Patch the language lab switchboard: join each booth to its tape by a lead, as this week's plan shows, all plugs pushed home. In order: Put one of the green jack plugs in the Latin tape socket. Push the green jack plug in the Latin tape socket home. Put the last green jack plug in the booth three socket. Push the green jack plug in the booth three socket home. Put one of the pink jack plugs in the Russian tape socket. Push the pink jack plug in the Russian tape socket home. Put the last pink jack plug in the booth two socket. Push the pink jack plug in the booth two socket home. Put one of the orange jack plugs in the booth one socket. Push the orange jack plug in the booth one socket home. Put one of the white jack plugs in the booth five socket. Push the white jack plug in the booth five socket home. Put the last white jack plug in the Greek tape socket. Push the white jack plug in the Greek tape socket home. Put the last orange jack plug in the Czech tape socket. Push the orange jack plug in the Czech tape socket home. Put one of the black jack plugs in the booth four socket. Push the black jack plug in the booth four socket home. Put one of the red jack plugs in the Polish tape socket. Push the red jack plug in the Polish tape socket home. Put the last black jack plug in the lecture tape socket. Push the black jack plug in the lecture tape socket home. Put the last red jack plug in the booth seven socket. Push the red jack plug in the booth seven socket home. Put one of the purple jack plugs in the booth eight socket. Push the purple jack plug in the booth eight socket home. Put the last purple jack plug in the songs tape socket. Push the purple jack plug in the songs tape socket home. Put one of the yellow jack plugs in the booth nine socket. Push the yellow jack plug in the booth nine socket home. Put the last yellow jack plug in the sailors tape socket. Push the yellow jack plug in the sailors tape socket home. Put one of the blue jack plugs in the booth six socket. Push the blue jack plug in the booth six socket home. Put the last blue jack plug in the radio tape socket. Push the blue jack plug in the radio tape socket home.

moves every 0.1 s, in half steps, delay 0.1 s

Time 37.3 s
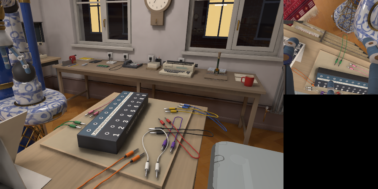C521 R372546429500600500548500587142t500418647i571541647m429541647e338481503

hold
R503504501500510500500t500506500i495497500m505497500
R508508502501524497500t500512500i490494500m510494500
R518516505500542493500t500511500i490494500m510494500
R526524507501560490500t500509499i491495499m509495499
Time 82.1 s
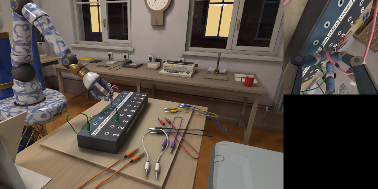C521 R464586464575564484563423491016t500479646i512504645m488505646e365484489

R497504499498500501500
R496510501494502502500
R494512502494502502500
R494510502494500502500
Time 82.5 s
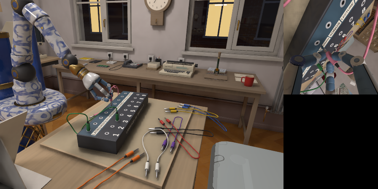C521 R463587464575564482564423492016t500479646i512504645m488505646e366484490

R496508501
R499508503498500501500
R500508500
R501506497
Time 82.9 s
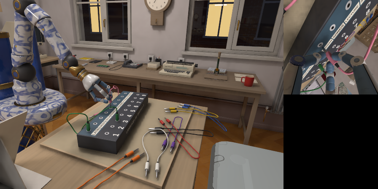C521 R462589465574564480565424494016t500479646i512504645m488505646e368485490

R500506500
R500504500
R500502500
hold
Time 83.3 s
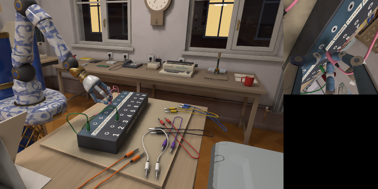C521 R462590464574564480565424494016t500479646i512504645m488505646e369485490

R500500500
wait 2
R500504500
R500508500502500499500
R500510500
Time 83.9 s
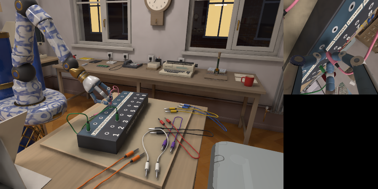C521 R463591464574564480565424494016t500479646i512504645m488505646e369485490

R499512498
R500514500
R500516500
hold
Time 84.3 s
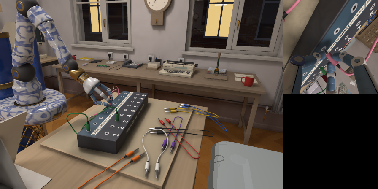C521 R462593464575564480564423494017t500479646i511508646m487508646e372486489

hold
hold
R500500500
R500496500
R500496500
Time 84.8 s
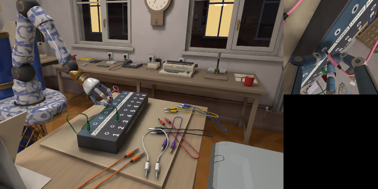C521 R462593465575564480564423494017t500479646i511508646m487507646e371486489

hold
hold
hold
hold
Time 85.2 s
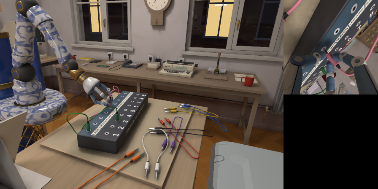C521 R462592465574564480564424494016t500479646i512507646m487506646e371486489

Rt500494500i509505499m490506500
Rm491505498
Ri509505498m491505498
Ri507504500m495503500
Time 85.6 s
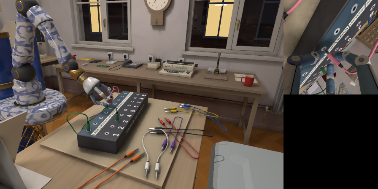C521 R462593465574564480564424494031t500474646i519511644m480510644e371486489

Ri502501501m500501501
Ri500500502m502500502
Ri498499502
hold
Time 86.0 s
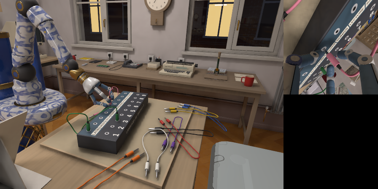C521 R462592465574564480564424494033t500473646i521512646m480511646e371486489

hold
hold
R504488499506502501500
R508478497509502503500
R509474499512504504500
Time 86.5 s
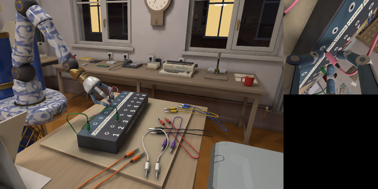C521 R463591464574565482565424491032t500473646i520511646m480511646e370485489

R508476497511504505500
R505484497507502503500
R502492499
hold
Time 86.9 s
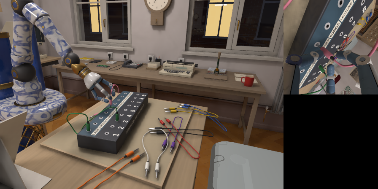C521 R464587464572568484566427485032t500473646i520511646m480511646e366484489

hold
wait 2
Ri491495500m509495500
Ri490494500m510495500
Ri489494499m511494499
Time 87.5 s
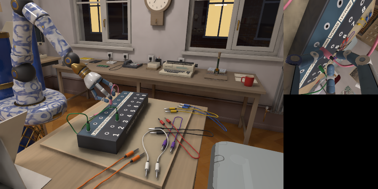C521 R464587464572568484566427485027t500473646i516509647m483509647e366484489

Ri489494497m511494497
hold
Ri491495496m509495496
Ri486494494m514494494
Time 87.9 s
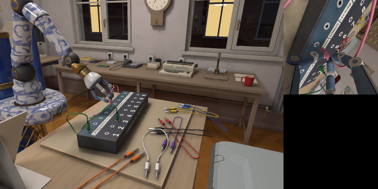C521 R464587464572568484566427485015t500473646i509504646m491504646e366484489

Ri484494492m515494493
Ri482496491m517496492
Ri479497489m520496490
Ri478498487m522497487
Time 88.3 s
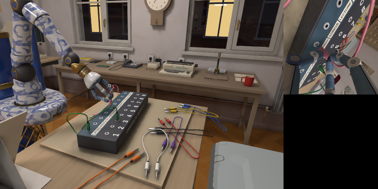C521 R464586464572568484566427485013t500473646i508502646m492502646e366484489

hold
R499504498
R497508499
R496512501
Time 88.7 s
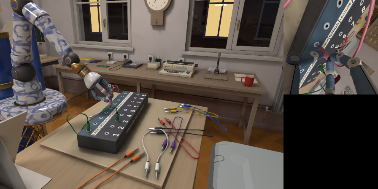C521 R464587464572568484566426485013t500473646i508502646m493503646e366484488

R497516499
R502518499
R502516499
R500518500i494498497m505498497
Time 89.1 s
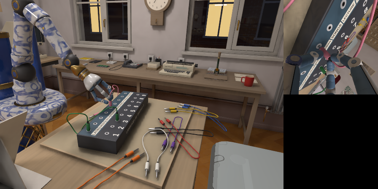C521 R464589464572568484566426485013t500473646i508504646m493504646e367485488

R502520499i491495495m508495495
R502522499i487491492m511491492
R500522500i484488489m515487489
R500526500i485486488m515485488
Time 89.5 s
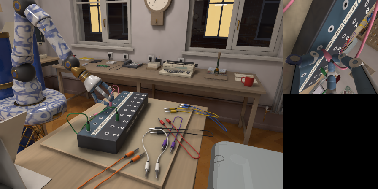C521 R464591464572567484566426485016t500473646i508507646m492507646e369485487

R502524499i485486487m514486489
R497522499e518506502
hold
hold
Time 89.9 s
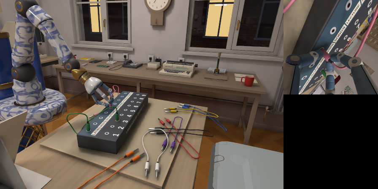C521 R464593464573567484565426486013t500473646i508503644m492503644e372486488

Rt500501500i493498499m507499499
Rt500502501i490498499m510499499
Rt500505500i503504501m496504501
R500506500t500504500i515506500m485506500
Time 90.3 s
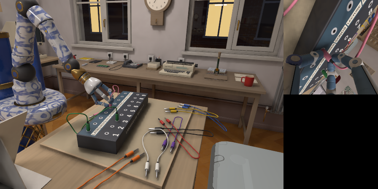C521 R463593464572567484566426486015t500475647i508508647m493508647e372486488

R499496498i517505499m483505499
R497490499i516504499m484504499
R497490502i504501500m496501500
R494492502i498499501m502499501
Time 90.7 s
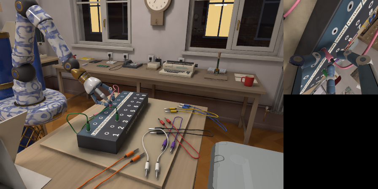C521 R463593464572568484566427485032t500478646i522512646m478512646e370486488

R487486502m505498501
R473474506i497499500
R462464508
R456460510
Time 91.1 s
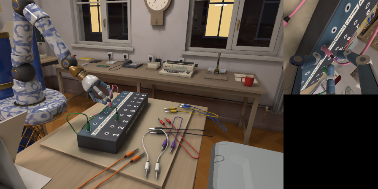C521 R460589465572568484566427485030t500478646i521511647m480511647e365484490

R461462509i499500500
R477478506
hold
R502500499
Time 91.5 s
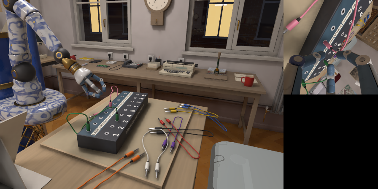C521 R452582467572568484566427485028t500478646i520511646m481511647e353481495

hold
hold
R499482503488496508500t500502500i498499500m501499500
R499466506478490514500t500504499i495497498m505497498
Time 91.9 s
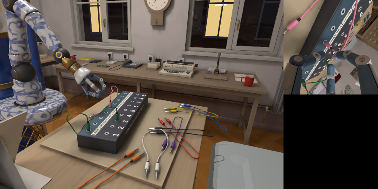C521 R452582467572568484566427485028t500478646i519511646m481511647e353481495

R497460509473486518500t500501500i499499500m501500500e475498531
R498464508473486520500e483500535
R499466506471488522500m499501501e487502530
R499466510471486524500
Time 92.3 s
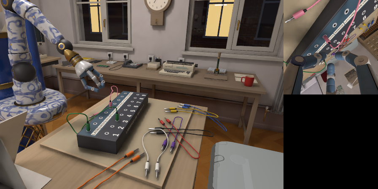C521 R451575468564573477576435505024t500480646i517510646m483510646e348481501

R497474514463478534500
R496486519453470545500
R496498519451466552500
R496508519456464556500
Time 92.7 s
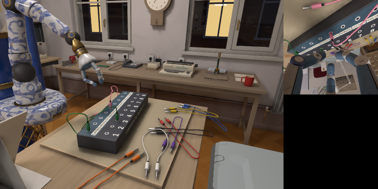C521 R450569471547580462586467538025t500479646i518510646m482510647e350481500

R496514519461464560500
R494516521463464563500
R494516521467464565500
R494518521471464565500
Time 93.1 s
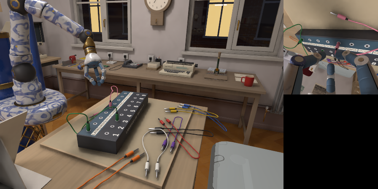C521 R448572475522582448574520564025t500479646i518510646m482510647e366484489

R495526518479468562500
R494536516483472557500
R496556512488478547500
R497574509494486535500
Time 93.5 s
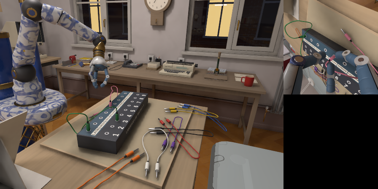C521 R447577478501579439544554571025t500479646i518510646m482510647e381490485

R496586505496490527500
R498590504497490521500e569554488
R499586506498492518500e563554490
R498574504500494514500
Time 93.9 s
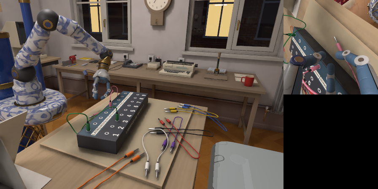C521 R446595480490576435523565572025t500479646i518510646m482510647e397502482

R499554503501496509500
R498532501501498504500
R500514500
R500504500
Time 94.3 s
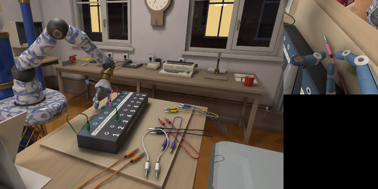C521 R446607480486574434515567573025t500479646i518510646m482510647e406510482

hold
hold
R497502488
R495506474500502500500
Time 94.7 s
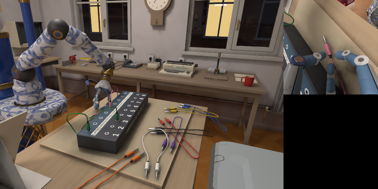C521 R446608480486574435516567573025t500479646i518510646m482510647e406510481

R493506468500504500500
R493506468500504500500
R494506470500504500500
R494508473
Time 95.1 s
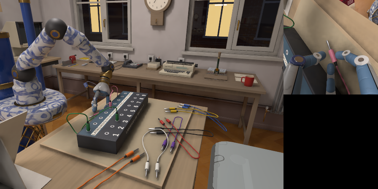C521 R444609473484574435518567572025t500479646i518510646m482510647e404509478

R495512482500502500500
R498516494
R500516500
R501510502
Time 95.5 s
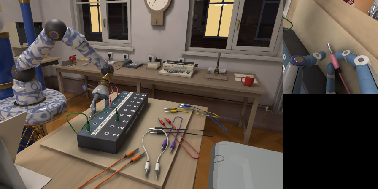C521 R444612470483574435518567572024t500479646i518509646m483509646e405510477

R499508498
R499506498500500500500i500504501m499504501
Rm499505501
Ri500506502m499506502
Ri489498501m510497501
Ri484495495m516495495
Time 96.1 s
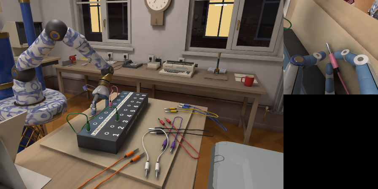C521 R444612471484574435518567572023t500479646i518507646m483507646e405511477

Ri486496495m515496495
Ri491500496m510500496
Rm509502497
Rm508503497
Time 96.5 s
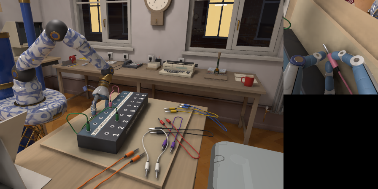C521 R444613471484574435518567572016t500479646i513503646m487503646e405511477

Ri491501497
hold
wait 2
R499492498
R499480498
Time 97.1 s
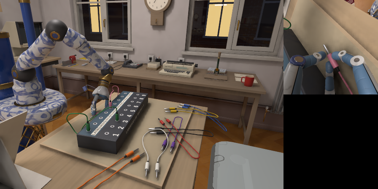C521 R444613471483574435518567572016t500479646i513503646m487504645e405511477

R500462500e482482495
R500450500499500498500
R502438496500502493500
R504430492499506488500
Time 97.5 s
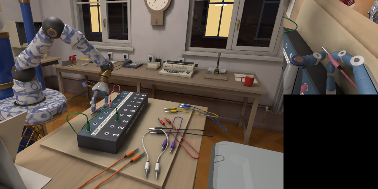C521 R444604470484574435519567572016t500479646i513504646m488508646e399505477

R507420486499510481500
R509414482499512474500
R510412479499514469500
R511418476501516466500
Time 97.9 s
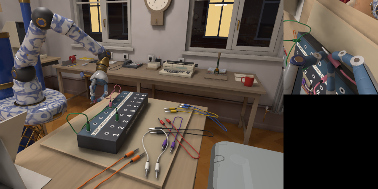C521 R446589468490576436533563570017t500479646i513504646m488508646e390497479

R516432466503522457500
R520448458506526448500
R523462448512530439500
R526472442516534434500
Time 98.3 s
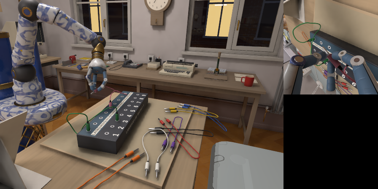C521 R449574461505578438561546564017t500479646i513504646m488508646e375488482

R528476441519534432500
R528478441525534433500
R529480440531534434500
R532486436534534436500
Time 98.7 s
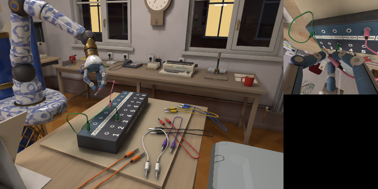C521 R456568448530578445588499547017t500479646i513504646m488509646e364484486

R534494429538534438500
R535502426543532438500
R536508428544528444500
R532514433543526450500
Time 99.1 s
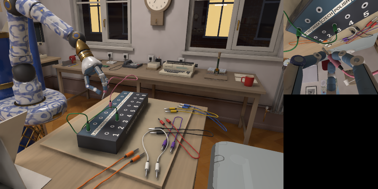C521 R464566434553573456584449517017t500479646i513504646m489509646e362484482

R526526445537520461500
R518542462526512473500
R512556478516506484500
R506564491509502492500
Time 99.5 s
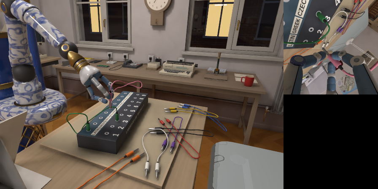C521 R471573421568565466565425486017t500479646i513503646m488509646e368488472

R503558493504502495500
R502548496502502496500e546514515
R501534497e533512509
R499520498e518506505
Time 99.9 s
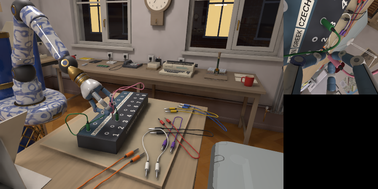C521 R472585420570564468562423483017t500479646i513503646m488509646e377491474

R499510498
hold
hold
hold
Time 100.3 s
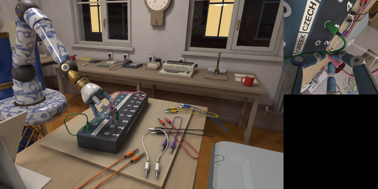C521 R472587420570564468562423483017t500479646i513503646m488509646e378492474

hold
hold
hold
R498506501506500501500
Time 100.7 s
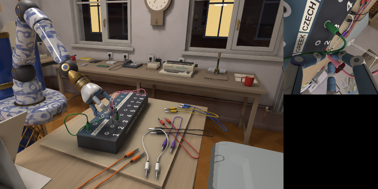C521 R472587420570564468562424483017t500479646i513503646m488509646e378492474

R496512501511500502500
R494516499514500503500
R496512501511500502500
R497510499
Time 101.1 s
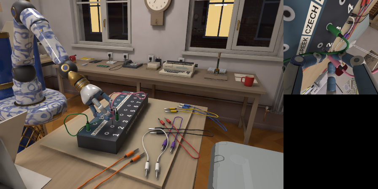C521 R471589420569567472563426478017t500479646i513503646m488509646e376493469

R500508500503500501500
R501508502
R500506500
R500506500
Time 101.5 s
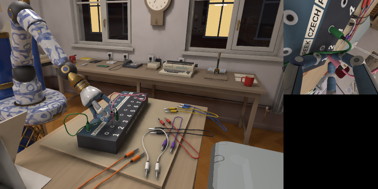C521 R471591420568568474563427475017t500479646i513503646m488509646e375493466

R500506500
hold
hold
hold
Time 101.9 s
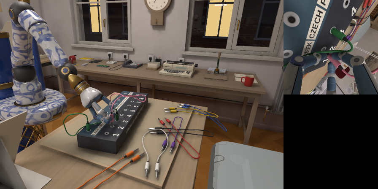C521 R471592420568568474563427475017t500479646i513503646m488509646e376494466

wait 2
R500504500
R500510500501500504500
R500514500500500507500
R499512498502500506500
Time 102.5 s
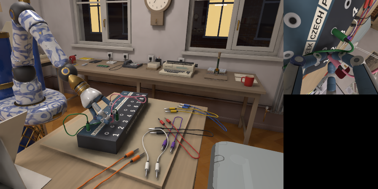C521 R471593420567569474565428475017t500479646i513504646m488509646e377494465

R501514502502500506500
R500514500502500506500
R500512500
hold
